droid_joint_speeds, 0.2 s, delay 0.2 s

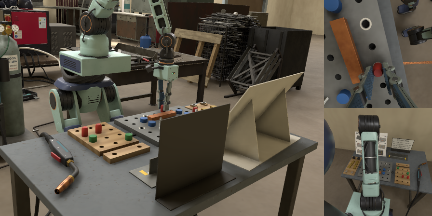R joints -12 34 11 127 -18 20 -52, 379 138 54, 0 0 -100, -100 0 0, 22. Torso joints 376. Base. Camera 1393 -827 488, -69 65 -31, 67 74 7

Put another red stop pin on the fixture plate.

[0.00, 0.00, 0.00, 0.00, 0.00, 0.00, 0.00, 0.77, 0.000, 0.000, 0.000, 0.00]
